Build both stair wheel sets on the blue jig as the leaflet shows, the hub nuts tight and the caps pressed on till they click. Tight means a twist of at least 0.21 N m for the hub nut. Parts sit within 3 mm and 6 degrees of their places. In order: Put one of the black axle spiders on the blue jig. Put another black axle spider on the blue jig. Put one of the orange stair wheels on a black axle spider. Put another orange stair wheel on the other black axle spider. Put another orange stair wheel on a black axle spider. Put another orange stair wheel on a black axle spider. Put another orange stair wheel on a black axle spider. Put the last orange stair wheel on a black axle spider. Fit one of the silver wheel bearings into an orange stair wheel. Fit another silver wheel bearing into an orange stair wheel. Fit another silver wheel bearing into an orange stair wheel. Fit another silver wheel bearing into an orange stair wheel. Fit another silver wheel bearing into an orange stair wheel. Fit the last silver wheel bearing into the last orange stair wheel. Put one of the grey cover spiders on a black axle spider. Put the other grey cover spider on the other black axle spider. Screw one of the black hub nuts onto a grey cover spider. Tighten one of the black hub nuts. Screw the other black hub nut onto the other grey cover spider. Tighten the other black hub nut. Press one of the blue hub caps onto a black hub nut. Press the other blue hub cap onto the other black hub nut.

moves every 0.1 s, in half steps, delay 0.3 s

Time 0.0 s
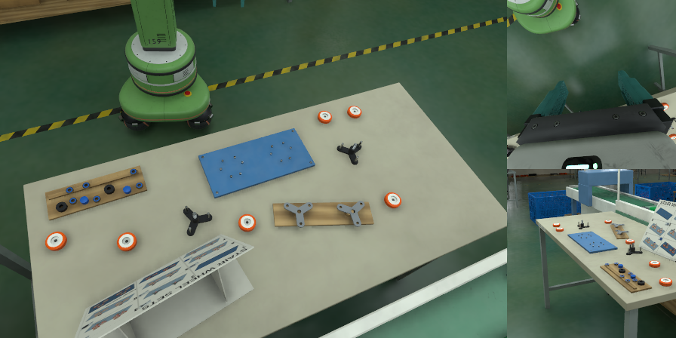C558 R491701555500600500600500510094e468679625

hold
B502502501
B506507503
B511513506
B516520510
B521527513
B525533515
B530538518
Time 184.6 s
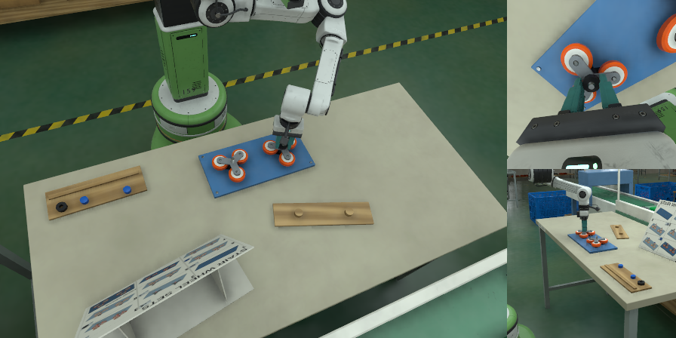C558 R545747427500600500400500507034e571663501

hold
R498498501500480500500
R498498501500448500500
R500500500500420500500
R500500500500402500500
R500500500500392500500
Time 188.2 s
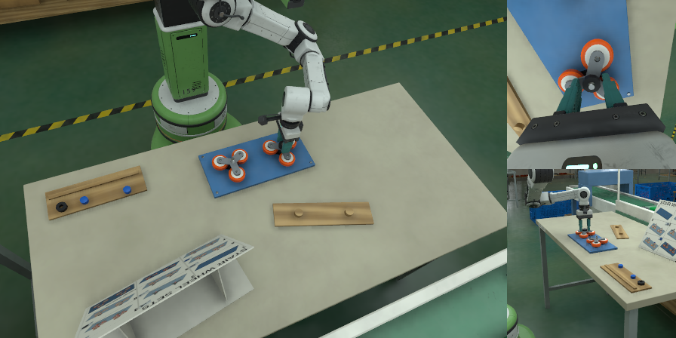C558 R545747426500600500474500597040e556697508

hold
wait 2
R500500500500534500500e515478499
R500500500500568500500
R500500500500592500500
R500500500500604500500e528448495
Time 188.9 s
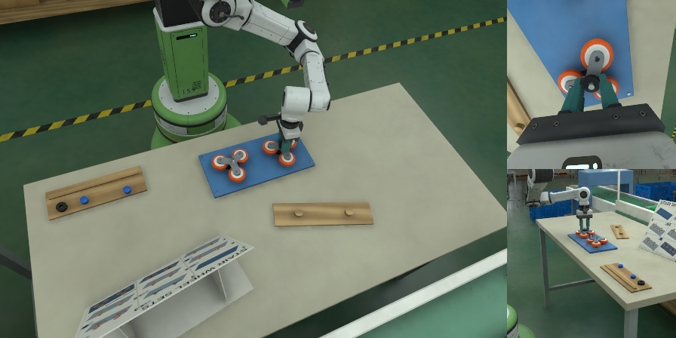C558 R545747426500600500476500597031e557696508

R500500500500610500500
R500500500500612500500
R500500500500612500500e523448489
R500500500500610500500
R500500500500610500500
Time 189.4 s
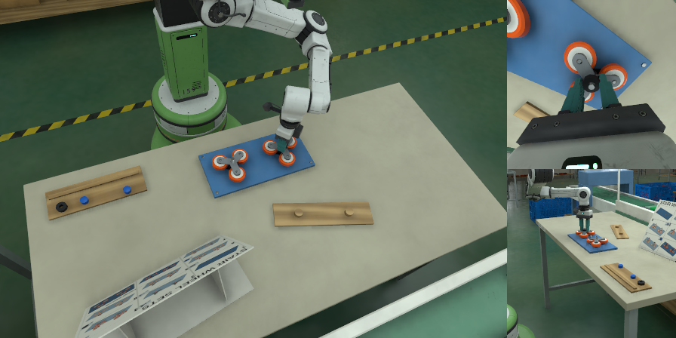C558 R545747426500600500569500573031e564683507

R500500502500612500500
R500500502500612500500e516452483
R500500500500610500500
R500500500500610500500
R500500500500612500500
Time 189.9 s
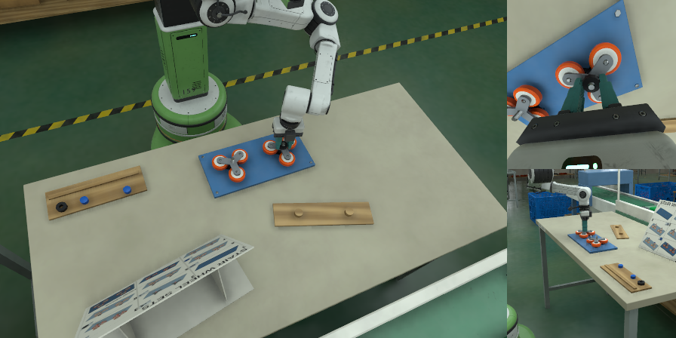C558 R545747427500600500600500491031e569670504

R500500500500612500500e503490497
R500500500500610500500
R500500500500610500500e498506500
R500500500500612500500
R500500500500612500500e497512503
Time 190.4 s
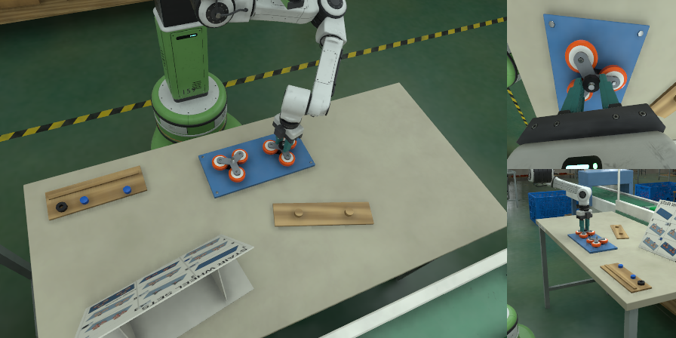C558 R545747427500600500545500411031e571664501

R500500500500610500500
R500500500500610500500e500504502
R500500500500612500500e500500500
R500500498500612500500e501498496
R500502498500610500500e501498496
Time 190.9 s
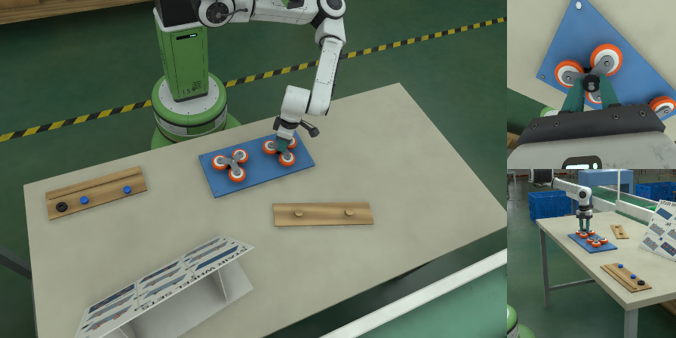C558 R545747427500600500449500414031e571664501

R500502500500600500500e500498498
R500502500500584500500e500504502
R500500500500550500500
hold
hold
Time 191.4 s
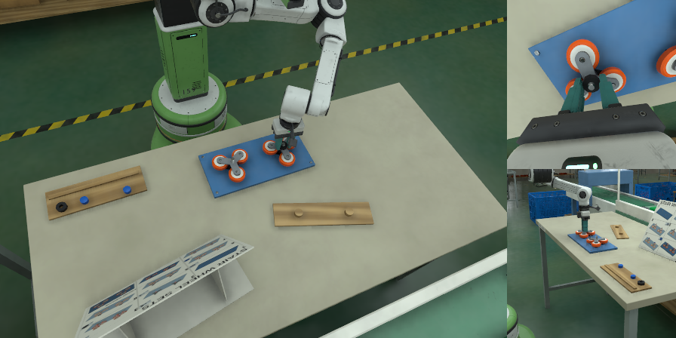C558 R545747426500600500400500499031e571664501

R500500500500500500500
hold
R500500500500500500514
R500500500500500500509
hold
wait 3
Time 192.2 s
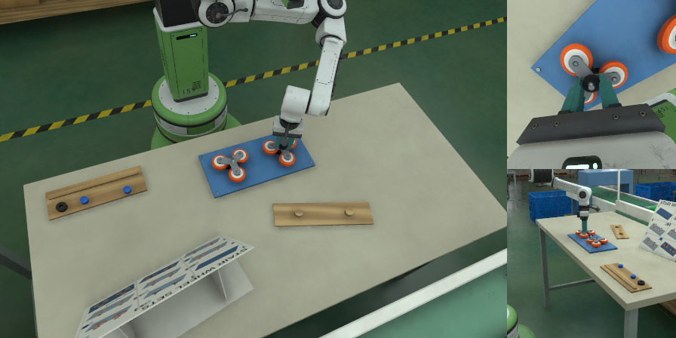C558 R545747426500600500400500507031e571664501

R500500500500482500500
R500500500500450500500
R500500500500420500500
R500500500500402500500
R500500500500394500500
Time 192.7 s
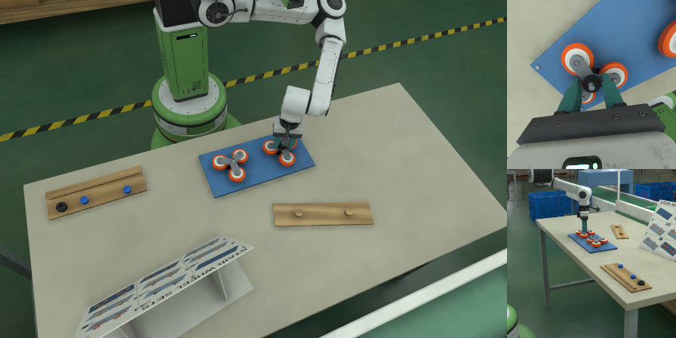C558 R545747426500600500400500491040e571666501

R500498500500390498500
R500500502500390498500
R498500500500390500500
R498500500500390500500
R500498500500390500500
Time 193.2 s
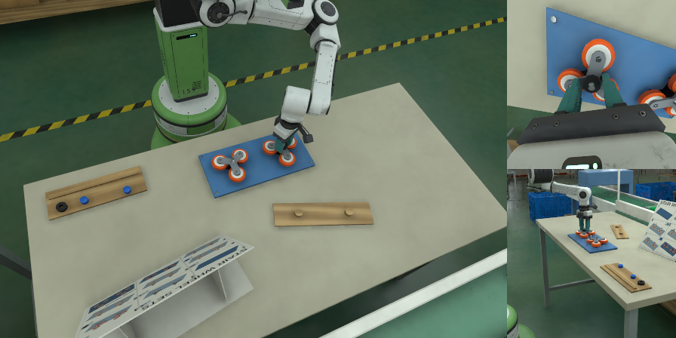C558 R545748427500600500458500409040e567676505

R500498500500390500500e473556510
R500500500500390498500
R500500500500390498500
R500500500500390500500
R500500500500388500500e484528500
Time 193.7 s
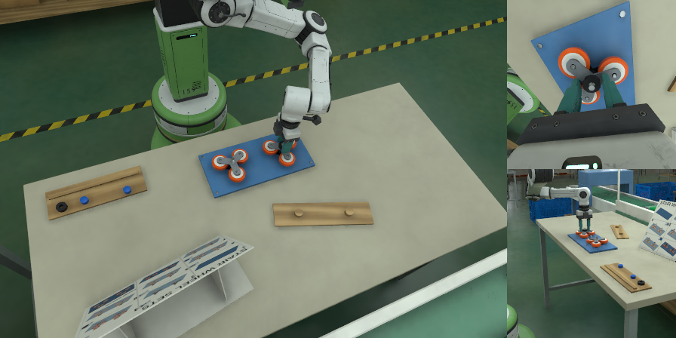C558 R545747426500600500546500411040e561690508

R498500500500388500500e494508499
R500500500500390500500e500500498
R500500500500390500500e502498500
R500498500500390500500e500500498
R498498500500390500500e498502500
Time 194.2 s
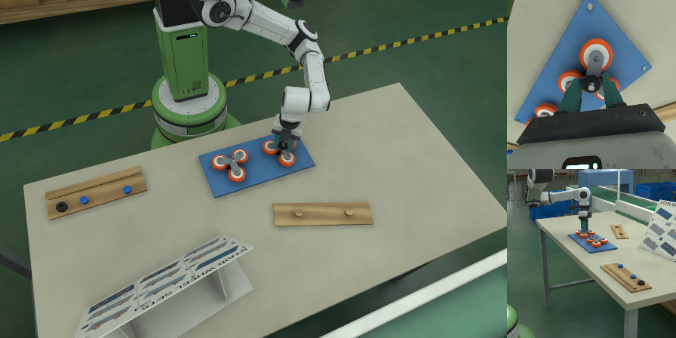C558 R545747426500600500600500491040e557697508

R500500500500390500500e500500500
R500500500500390500500e504492499
R500500500500390500500e500502500
R500500502500390500500e498504501
R500500502500396502500e502496500
